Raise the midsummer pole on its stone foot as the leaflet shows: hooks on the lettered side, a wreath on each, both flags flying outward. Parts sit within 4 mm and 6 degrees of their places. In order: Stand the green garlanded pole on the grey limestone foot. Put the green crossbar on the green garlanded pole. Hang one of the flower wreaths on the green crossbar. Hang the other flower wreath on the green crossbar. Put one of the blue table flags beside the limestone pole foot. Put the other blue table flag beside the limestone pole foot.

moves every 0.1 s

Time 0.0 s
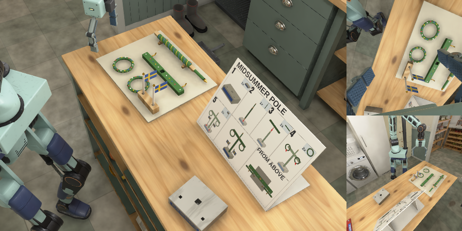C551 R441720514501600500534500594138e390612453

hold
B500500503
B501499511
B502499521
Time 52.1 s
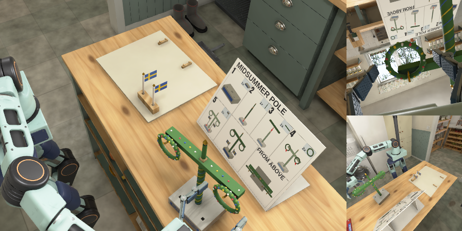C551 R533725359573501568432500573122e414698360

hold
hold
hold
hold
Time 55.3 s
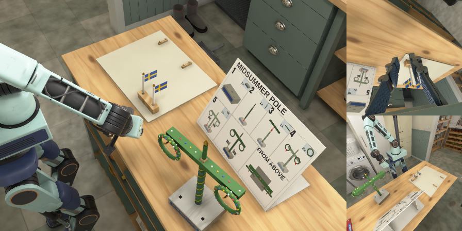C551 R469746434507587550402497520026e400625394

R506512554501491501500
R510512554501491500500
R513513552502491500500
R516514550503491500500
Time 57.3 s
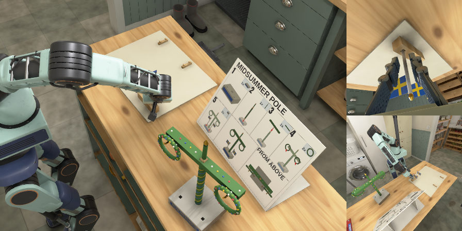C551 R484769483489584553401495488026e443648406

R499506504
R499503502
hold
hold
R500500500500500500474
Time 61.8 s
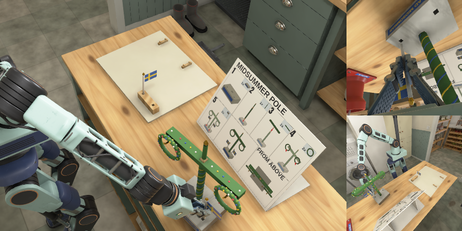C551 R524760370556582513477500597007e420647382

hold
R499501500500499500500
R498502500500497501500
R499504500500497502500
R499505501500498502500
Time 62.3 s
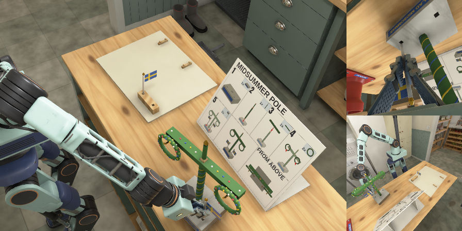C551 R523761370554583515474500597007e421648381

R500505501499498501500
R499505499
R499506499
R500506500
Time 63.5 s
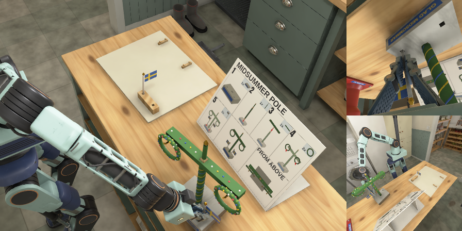C551 R523768370553583515472500596007e423652379

R500504500
hold
hold
hold
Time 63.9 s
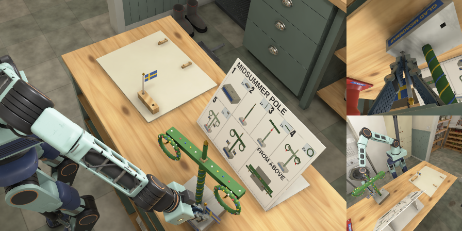C551 R523769370553583515472500596007e423653379

R500501500500500501519
hold
R500500500500500500500
hold
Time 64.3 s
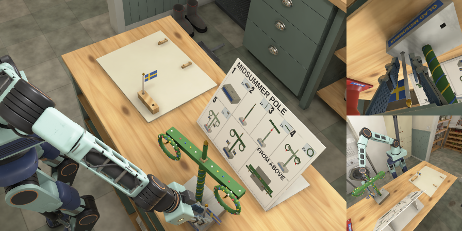C551 R523770370553584515472500596026e424653379

hold
R499498499
R496494499
R492488499
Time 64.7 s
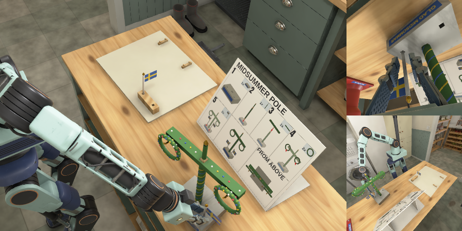C551 R522768370553584515473500596026e423652379

R487483499
R481476500
R474471503
R468469511500501501500e474466516
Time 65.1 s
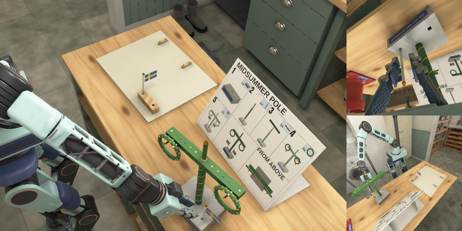C551 R512757371553584514473501596026e414642381

R463470519500502502500e474462524
R462476528499503505500
R461482534499505507500
R463487541499508510500
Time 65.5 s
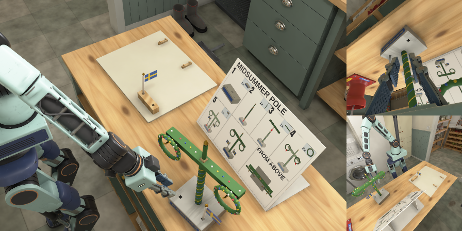C551 R495747384548587509480501598026e404625396

R465491544498510512500
R468493548498510513500
R470495549499511512500
R472496549500511511500
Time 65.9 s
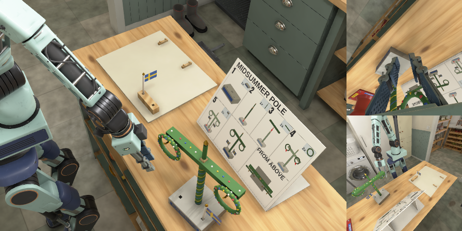C551 R483744402535594501494501600026e403614421

R474497551500511510500
R477498552500511509500
R478499555500511508500
R480499554500511506500
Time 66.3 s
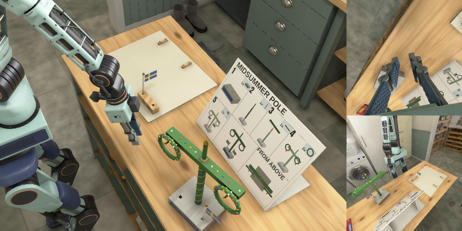C551 R471743428522598496512501599026e398610437

R481499554501512504500
R483499555501512502500
R485500556500511501500
R487501557499511499500
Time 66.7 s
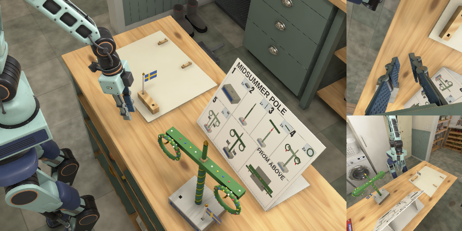C551 R464743452519598492529502596026e394609444

R489501555499511497500
R490502555498512495500
R492503556497512494500
R496505556496511493500e518508526
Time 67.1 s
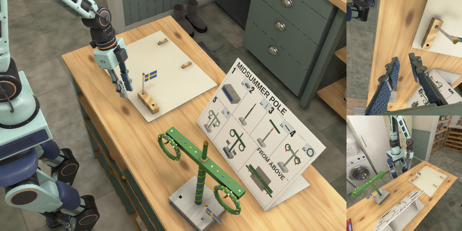C551 R460743477525595483545504589026e396610453

R499507555495511492500e523512533
R502511553494512491500e526517542
R506515550493511490500
R511521538493510491500
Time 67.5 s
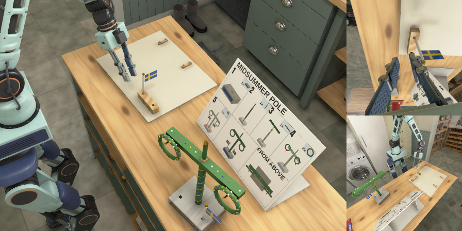C551 R462749500534589469560506580026e407618471

R513525526493509492500
R513526514494507493500
R512523505496505494500
R509517500498503496500
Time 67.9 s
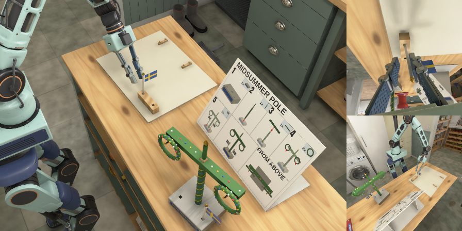C551 R467760505537582457569506572026e415631489

R506510499499502498500
hold
R501501499
hold
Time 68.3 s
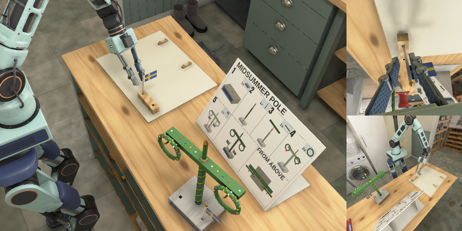C551 R468761505538581456570506571026e416633491

hold
R502503499
R504506498
R506510497501500501500
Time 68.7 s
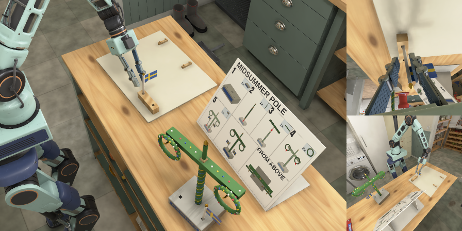C551 R469763505538582456570506571026e417634492

R507513495
R507514493501499500500
R506513494
R504510495
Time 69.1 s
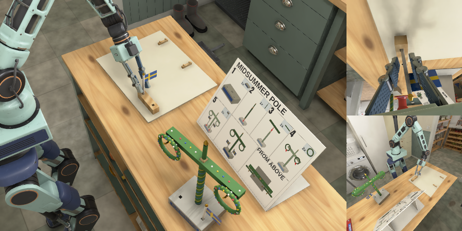C551 R472769502538582458569506572026e420637493

R503507497
R501503498
hold
R500500500
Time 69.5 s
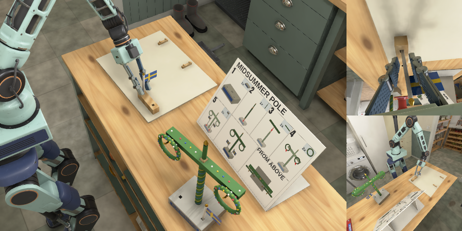C551 R473770501538582458569505572026e421638493

R500500500500500500474
hold
R500500500
hold
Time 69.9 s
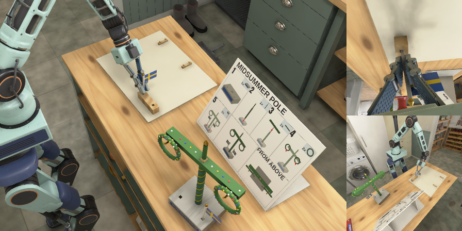C551 R473770501538582458569505572007e421638493

hold
hold
hold
hold
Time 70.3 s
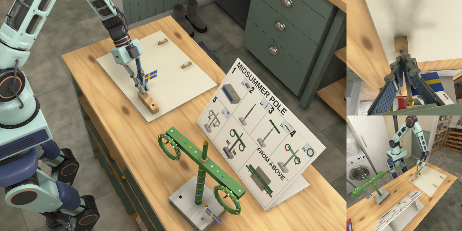C551 R473770501538582458569506572006e421638493

R500497500
R500494501
R500489501
R501484500
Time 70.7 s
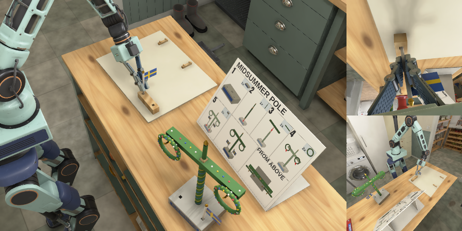C551 R473767501538582458569505572006e420636492

R500478496501498502500
R499474490503495503500
R497474478506491506500
R495476467508486509500
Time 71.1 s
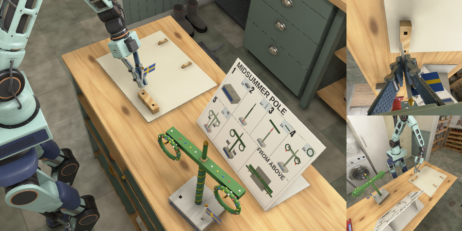C551 R472756495536587467560505580006e415626480

R494480456509483511500
R493485449509481512500
R494490449507481512500
R496493452505482510500
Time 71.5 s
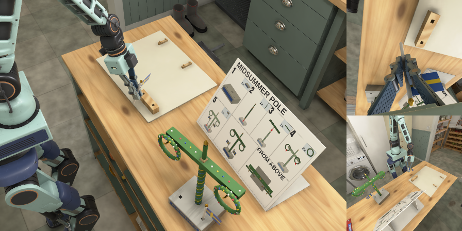C551 R469750473528595488535502594006e406613456

R497495452504483509500
R498497451502483508500
R500498448502481507500
R501498445501480506500
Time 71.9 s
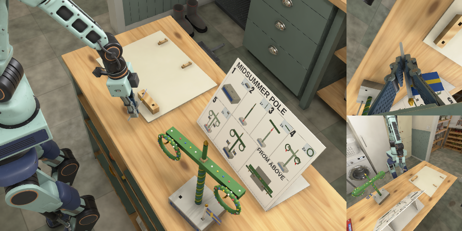C551 R469748454520598497512501599006e402611441

R503498441500479504500e499501467
R505500441500479501500e500503467
R507501439500478499500
R509501440501478496500
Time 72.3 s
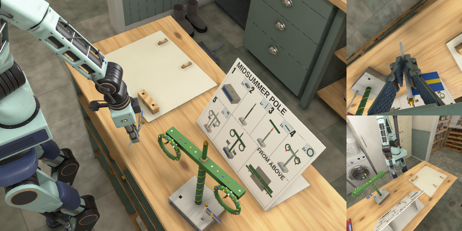C551 R471748425517598505476500597006e402612427

R512502442502479494500
R516503442503479491500
R519504445504479489500
R524506448506479488500e488533429
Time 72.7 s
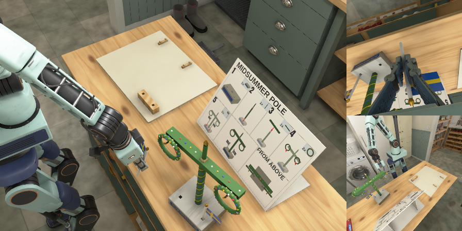C551 R479750400527595518447499584006e400619404

R529508453508480488500e490545426
R536511460509480488500
R540513471509482488500
R540515486508486491500
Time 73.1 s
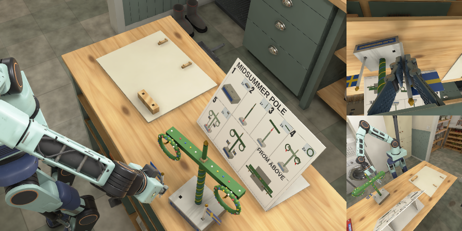C551 R492754385533587537426499568006e399642374

R536514499506490493500
R529512508503494496500
R521509511501498498500
R512506510500500499500
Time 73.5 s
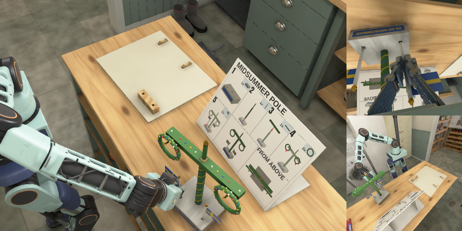C551 R506760387534582546420500559006e408656368

R506503506
R502501503
hold
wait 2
R500501500
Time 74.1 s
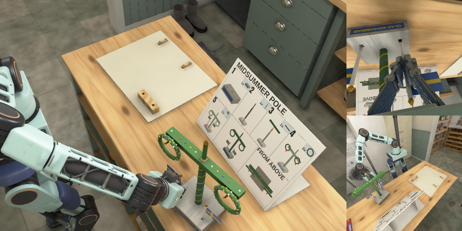C551 R507760388534582546420500560006e409657368

R500502500500503500500
R499503499499505500500
R498504499499505500500
R499505500499504500500
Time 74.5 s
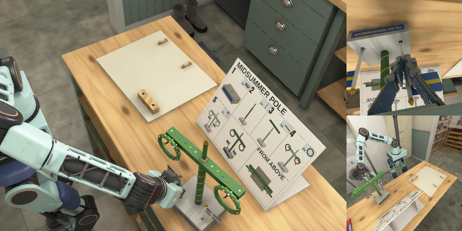C551 R506761388537582543423501564006e408655369

R500506500
R500506500500501500500
R500506500
R500507500
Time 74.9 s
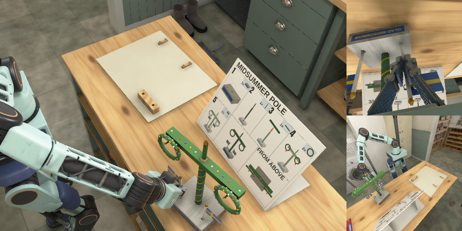C551 R506763388538582542425501566006e408656369

R500510500
R500512500
R500501500
hold
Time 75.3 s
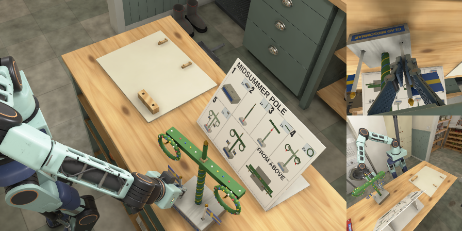C551 R506763388538582542425501566006e408656368

hold
hold
hold
hold
R500500501
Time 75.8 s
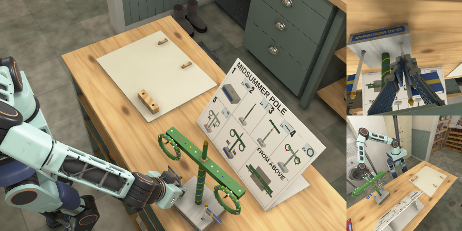C551 R506763388538582542425501566006e408655369

R500498501500499500500
R501497502501497499500
R501498502501495499500
R502500502501495499500
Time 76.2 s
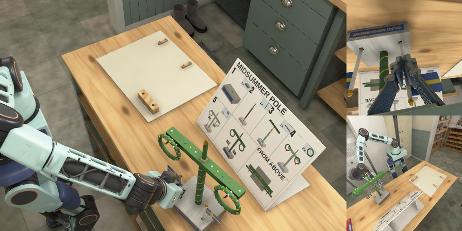C551 R507762389536582545421501562006e409657368

R502500502501496499500
R501501502501497499500
R500502501
R500503500
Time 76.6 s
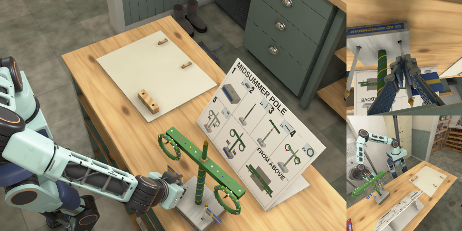C551 R507763389536581547419501559006e409659367

R500505499
R500506500
R500506500
R500506501
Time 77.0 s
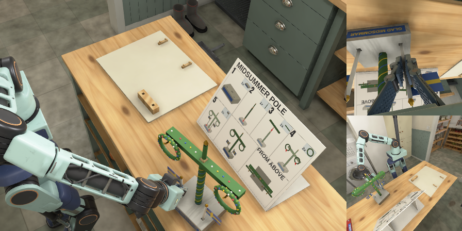C551 R507765389536581547419501559006e410660367

R500506501
R500506501
R500507500
R500506500
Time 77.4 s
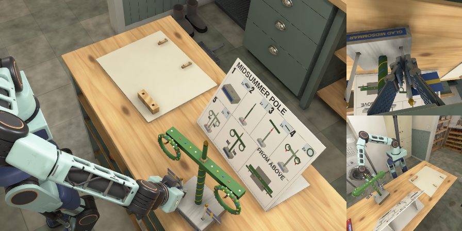C551 R507768389536581547419501559006e410662366

R500506500
R500506501
R500505500
R500504500
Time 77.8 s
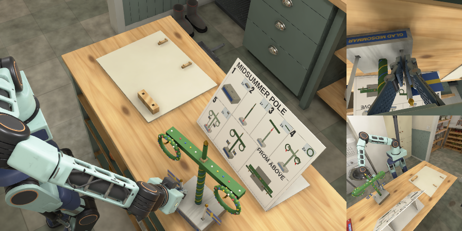C551 R507770389536581547419502559006e411663366

hold
hold
R500502500500500501519
hold
hold
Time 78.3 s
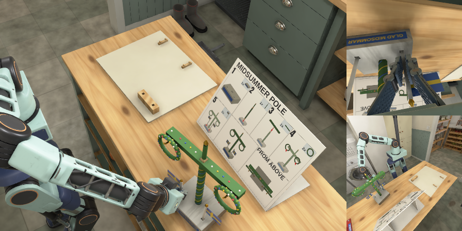C551 R507771389535581547419501559014e411664366

hold
hold
hold
R500498499
R499496498
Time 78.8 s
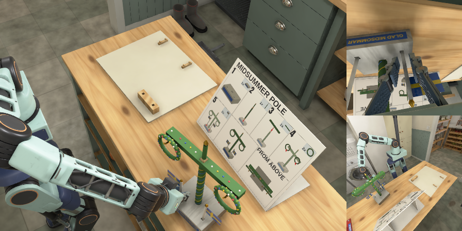C551 R507770389535581547419501559026e411664366

R496492495
R493487492500500499500
R489482487501500499540
R484477482502500499540
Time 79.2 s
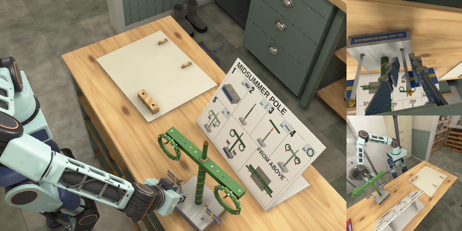C551 R505766386536581547419501559026e407660365

R481476477502500498540
R476475473502499499532
R475477473500499500500
R478480475499500501500
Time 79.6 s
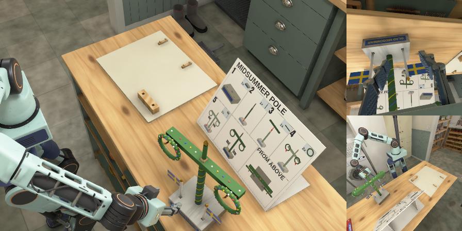C551 R494754374537580548419502559070e396655364

R484485482499500502500
R489490488
R494495494499500501500
hold
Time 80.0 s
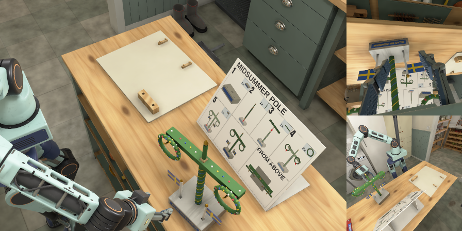C551 R489749368536581547419501559070e392652365

hold
hold
hold
R500500500
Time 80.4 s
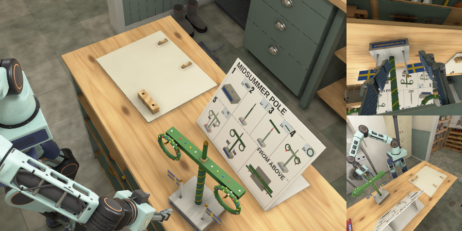C551 R489749368536581547419501559070e392652365

hold
hold
hold
hold
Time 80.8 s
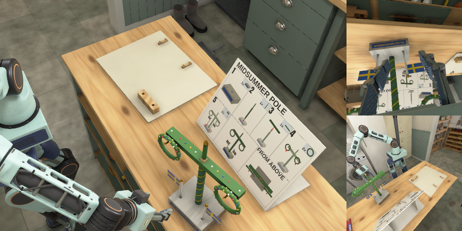C551 R489749368535581547419501559070e392652365

done
